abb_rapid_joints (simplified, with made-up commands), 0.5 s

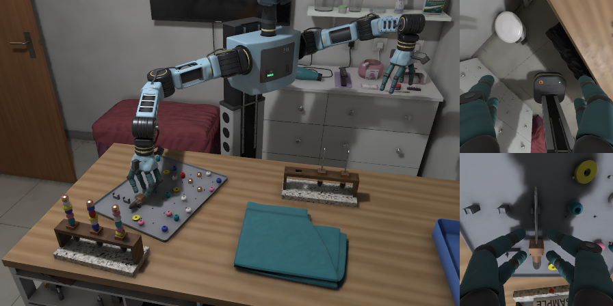R joints 110 111 -112 75 -101 78 124, 248 -729 899, 5 -14 -99, 93 37 -1, 28, tips 19 -22 131, 19 22 131, -19 22 131, -19 -22 131. L joints 113 27 -95 63 -74 104 -54, 562 184 1140, 0 0 -100, 0 -100 0, 112, tips 19 66 131, 19 -66 131, -19 -66 131, -19 66 131. Torso joints 695. Base. Camera 1225 -1138 1657, -67 53 -52, 62 78 0
T_ROB_R: MoveAbsJ [110.4,111.2,-112.2,74.6,-101.2,78.2,123.9], v10, fine, tool0;
T_ROB_R: g_MoveTo 27.7;
T_ROB_R: Set_thumb [18.6,-22.0,131.3];
T_ROB_R: Set_index [18.6,21.9,131.0];
T_ROB_R: Set_middle [-18.6,22.4,130.8];
T_ROB_R: Set_ring [-18.6,-22.4,131.0];
T_ROB_L: MoveAbsJ [112.7,27.4,-95.0,62.7,-74.5,104.0,-53.6], v10, fine, tool0;
T_ROB_L: g_MoveTo 111.7;
T_ROB_L: Set_thumb [18.6,66.1,131.0];
T_ROB_L: Set_index [18.6,-66.1,131.0];
T_ROB_L: Set_middle [-18.6,-66.1,131.0];
T_ROB_L: Set_ring [-18.6,66.1,131.0];
Set_torso [695.1];
Set_base [0.0,0.0,0.0];

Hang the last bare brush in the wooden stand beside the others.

T_ROB_R: MoveAbsJ [109.9,110.9,-114.9,74.0,-100.1,75.2,124.0], v40, fine, tool0;
T_ROB_R: Set_middle [-18.6,22.6,130.9];
T_ROB_R: Set_ring [-18.6,-22.3,131.1];
Set_base [0.1,0.0,0.0];
